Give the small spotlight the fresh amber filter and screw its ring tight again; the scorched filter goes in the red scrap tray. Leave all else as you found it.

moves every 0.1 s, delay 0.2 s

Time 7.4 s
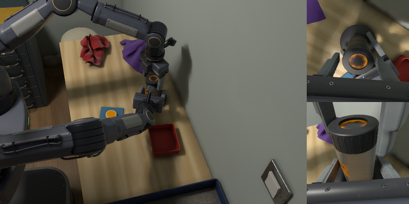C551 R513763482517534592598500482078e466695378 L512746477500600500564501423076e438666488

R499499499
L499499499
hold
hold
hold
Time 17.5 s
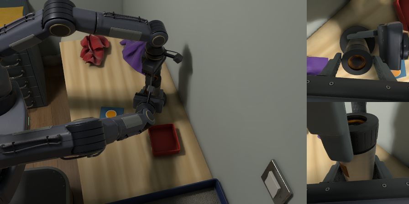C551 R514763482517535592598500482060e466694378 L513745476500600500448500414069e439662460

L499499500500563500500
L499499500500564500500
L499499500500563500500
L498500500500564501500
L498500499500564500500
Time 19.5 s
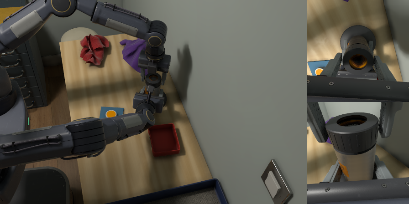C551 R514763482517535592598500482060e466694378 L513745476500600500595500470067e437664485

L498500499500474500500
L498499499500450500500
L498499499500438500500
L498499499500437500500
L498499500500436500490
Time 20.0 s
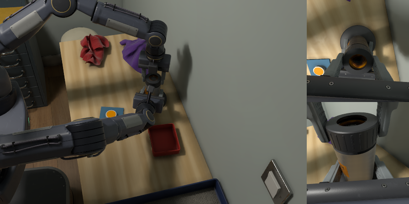C551 R514763482517535592598500482060e466694378 L513745476500600500600500495059e437664484

L498499499500436500500
L497499499500435500500
L497499499500436500500
L497499499500435500500
L497499499500436500500
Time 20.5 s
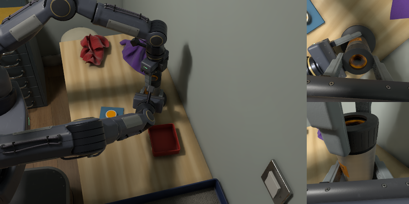C551 R514763482517535592598500482060e466694378 L513745477500600500548500588059e438662479

L497499499500435500500
L497499498500435500500
L497499498500436500500
L497499498500436500500
L497498497500435500500
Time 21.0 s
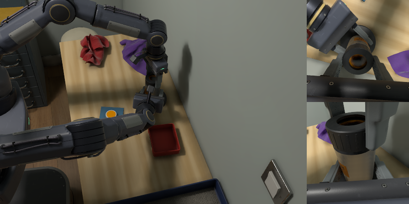C551 R513763482517534592598500482060e466694378 L513745477501600500443500582059e438661473

L497498497500435500500
L498498497500436500500
L498498497499435500500
L498498497499436500500
L498498497500435500500
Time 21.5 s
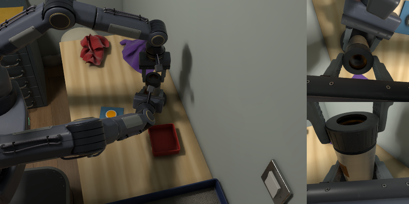C551 R514763482517535592598500482060e466694378 L513745477500600501401500483059e439660467

L499498497500436499500
L499498497500441499500
L499498497500462499500
L499498498500484500500
hold
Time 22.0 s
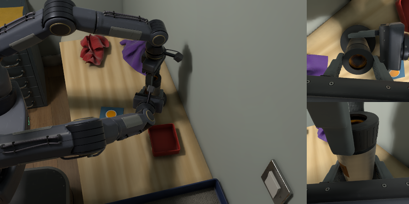C551 R514763482517535592598500482060e466694378 L513745477500600500467500405059e439662461

hold
L499498498500503499510
L499498498500509499508
L499498498500529500500
L499498499501549500500
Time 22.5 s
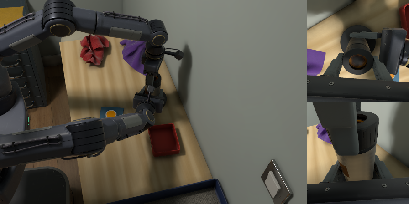C551 R514763482517535592598500482060e466694378 L513745477500600500471500404060e439662460

L499499501500561500500
L499499500500564500500
L499499500500565500500
L499499499500564500500
L499500500500563500500
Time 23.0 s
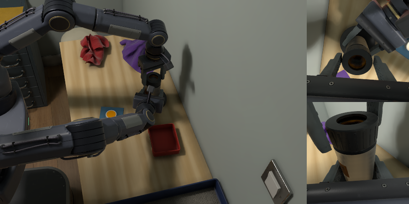C551 R514763482517535592598500482060e466694378 L513744476500600500406500465067e439661464

L499500500500563500500
L498499500500563500500
L498499500500563500500
L499499500500564500500
L499500500500563501500
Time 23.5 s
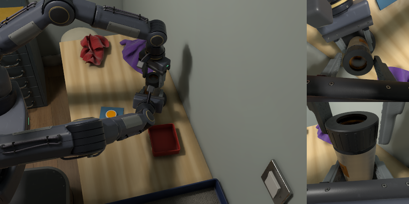C551 R514763482517535592598500482060e466694378 L513744476500600500427500569067e438660471

L499499500501563500500
L499500500500564500500
L499499500500564500500
L499500500500565500500
L498499499500563500500
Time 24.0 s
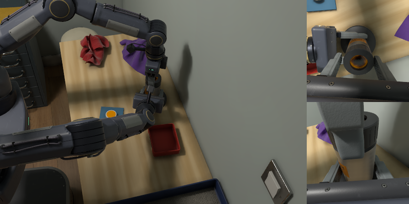C551 R514763482517535592598500482060e466694378 L513744476500600500530500595067e438661477

L498499500500564500500
L499499500500563500500
L499499500500564500500
L499500499500564500500
L499500500500558500485
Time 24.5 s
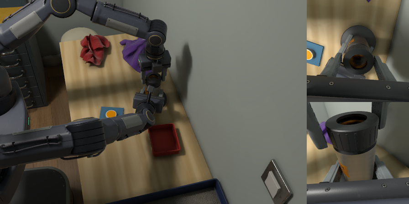C551 R514763482517535592598500482060e466694378 L513745477500600500599500514067e437663483

L499499500500536500500
L499499500500507500500
L499499499500473500500
L499499499501450499500
L498499499501439499500
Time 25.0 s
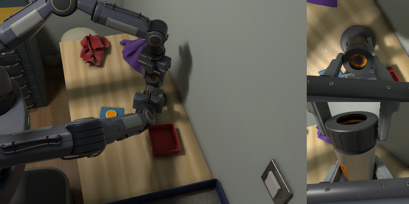C551 R514763482517535592598500482060e466694378 L513745476500600500590500457060e437665486

L498498499500436500500
L498498499500436500490
L498498499500436500500
L498498499500436499500
L497498499500436499500
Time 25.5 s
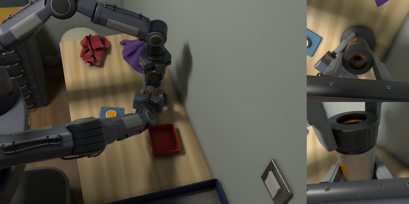C551 R514763482517534592598500482060e466694378 L513744477500600500581500558059e438663481

L497498499500436500500
L498498499500436500500
L498497498500436500500
L497497498500436500500
L497497498500436500500
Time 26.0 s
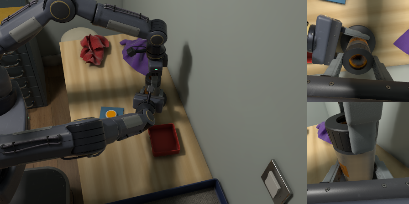C551 R513763482517534592598500482060e466694378 L513744477500600500483500599059e438661476

L497497498500436500500
L498497498500437500500
L498496497500437500500
L498496497500435500500
L498496497500436500500
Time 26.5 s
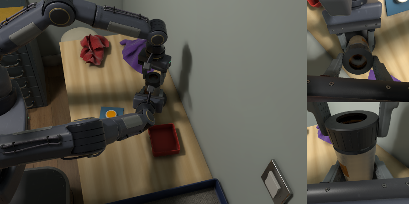C551 R513763482517534592598500482060e466694378 L513744477500600500404500527059e438660470

L498496497500436500500
L498496497500436500500
L499496498500438500500e503506484
L499498498500441500500
L499499498500461499500
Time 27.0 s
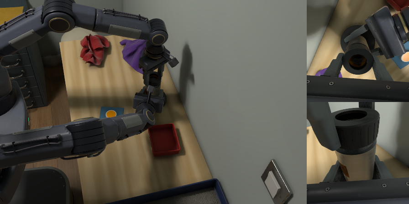C551 R514763482517535592598500482060e466694378 L513743477500600501434500425059e439660463

hold
hold
L499498499499500500500
hold
hold
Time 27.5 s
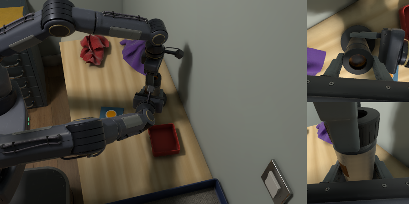C551 R514763482517535592598500482060e466694378 L513743477500600501474501404059e439661459

R499499500
L499499499
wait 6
R499499500500500500520 L499498499
L499493499
L499487499
L499478499
L498473500
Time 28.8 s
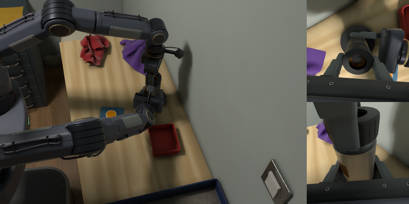C551 R513763482517535592598501482067e466694378 L513743477500600500474500404059e439661459

L497470502501500499500
L494472506501501497500
L486481515501503492500
L479490524501504487500
R499495499497501500500 L472495531502505483500
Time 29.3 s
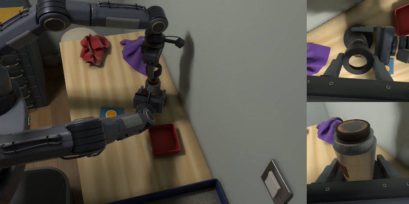C551 R514763482517535592598501482080e466694378 L512730477502600501473501404059e435655460

R499489499494502501500 L470497534503505482500
R499481500489502503500 L469498535504506481500
R498476499485503505500 L470498534504506482500
R499471498482504505500 L471498533504505483500
R498471497482505505500 L474498528504504485500
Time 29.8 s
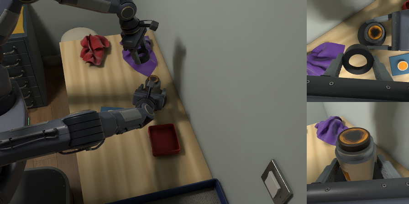C551 R514760482518542589598501480080e464687381 L500727492530595503467513407059e415636467

R499470497482506505500 L481498521503503488500
R499470496482506504500 L488498513502502493500
R500470496482505504500 L494499506501501497500
R500472495482505504500
R500478496486505504500
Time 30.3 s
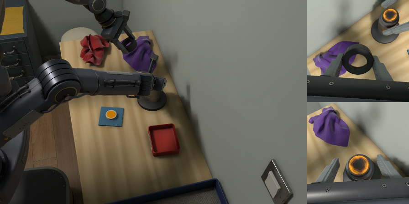C551 R513745481520569570596502471080e447663400 L489727506552585505465526410059e399629481

R499485497490504502500
R499493497495502501500
hold
hold
hold
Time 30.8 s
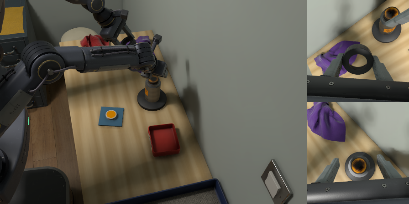C551 R513735480520583552594499465080e437661411 L488727506552585505465527410059e399629481

R499502499500500500478
R499506498
R499512497
R499516497501500500500
R498514497
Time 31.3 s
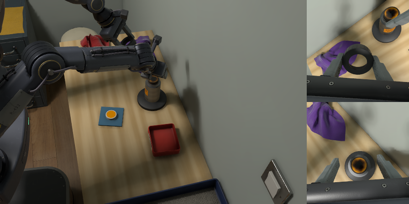C551 R513737479520583552594500465080e438661411 L488727506552585505465527410059e399629481

R499510498
R499504498
hold
hold
R499499499500500500480
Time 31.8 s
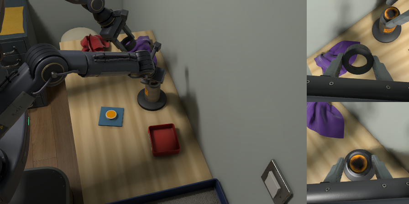C551 R513742479520583552594500465058e439663411 L488727506552585505465527410059e399629481

hold
hold
hold
hold
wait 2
R499499499500500500496
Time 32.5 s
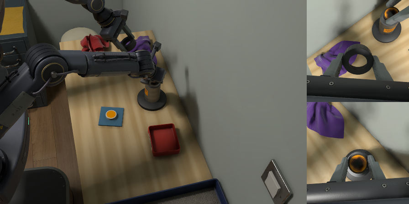C551 R513742479519583552594500465041e439663411 L488727506552585505465527410059e399629481

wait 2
R499494499
R499488498
R501483494500501500500
R502483486500503500500
R505488472500506500500
R507495459500508501500
R509502449499510501500
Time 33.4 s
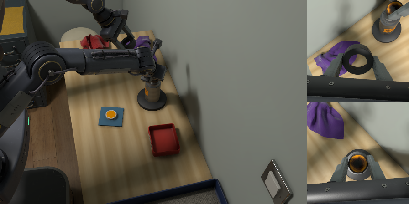C551 R514737476520583552593500463041e438660410 L488727506552585505465527410059e399629481

R510508446499512500500
R511516446499513500500
R510523447500513500500
R509529451500512500500
R508533454500512500500
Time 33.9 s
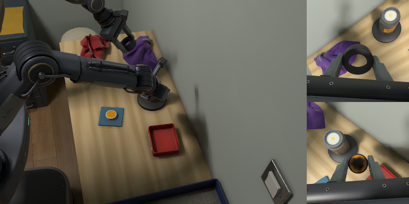C551 R519739452529584546585500447041e438652400 L488727506552585505465527410059e399629481

R508532459500511500500
R507527466500510499500
R504520475500507499500
R502512484500504500500
R501504492500502500500
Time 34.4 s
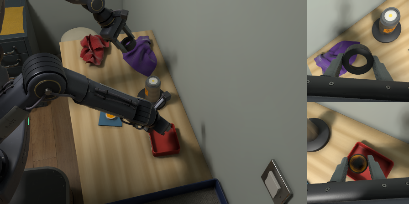C551 R523755430538583540572500431041e445653390 L488727506552585505465527410059e399629481

hold
hold
hold
hold
R499503500
R499509500
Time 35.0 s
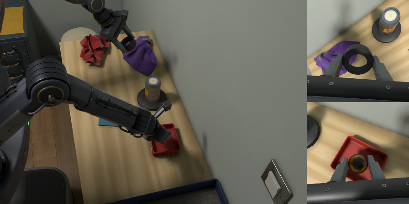C551 R524758426540583538569500428041e447654388 L488727506552585505465527410059e399629481

R499516500501500499500
R500521499
R499519499
R499514499
R499509499
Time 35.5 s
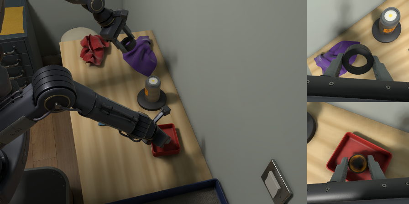C551 R524765426540583539570500428041e450658386 L488727506552585505465527410059e399629481

R499506500
R500503500
R499501499500500500511
hold
hold
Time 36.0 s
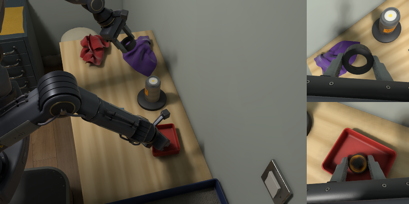C551 R524769427540583539570500428041e453661385 L488727506552585505465527410059e399629481

hold
R500498500
R500494500
R499488499
R498478499
R497470501500499500518 L499498499
